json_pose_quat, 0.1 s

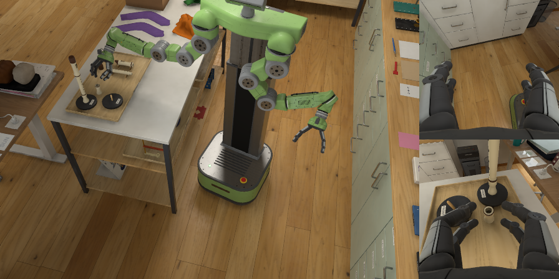R 311 -769 109, 82 3 -57, 4 -100 0, 44, tips 18 -30 147, 18 30 146, -18 30 146, -18 -30 147. L 204 462 81, 77 -1 -64, -4 -100 -3, 126, tips 18 74 147, 18 -74 147, -18 -74 147, -18 74 147. Base. Camera 1514 566 1607, -56 -29 -78, -46 89 1
{"right": {"position": [0.311, -0.769, 0.109], "rotation": [0.009, -0.887, -0.019, -0.462], "gripper": 0.044, "thumb": [0.018, -0.030, 0.147], "index": [0.018, 0.030, 0.146], "middle": [-0.018, 0.030, 0.146], "ring": [-0.018, -0.030, 0.147]}, "left": {"position": [0.204, 0.462, 0.081], "rotation": [0.006, -0.906, 0.027, -0.423], "gripper": 0.126, "thumb": [0.018, 0.074, 0.147], "index": [0.018, -0.074, 0.147], "middle": [-0.018, -0.074, 0.147], "ring": [-0.018, 0.074, 0.147]}, "base": [0.000, 0.000, 0.000]}

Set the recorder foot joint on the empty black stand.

{"right": {"position": [0.313, -0.769, 0.110], "rotation": [0.007, -0.889, -0.015, -0.458], "index": [0.018, 0.030, 0.147], "middle": [-0.018, 0.030, 0.147]}, "left": {"position": [0.204, 0.462, 0.080], "rotation": [0.005, -0.906, 0.026, -0.423]}}
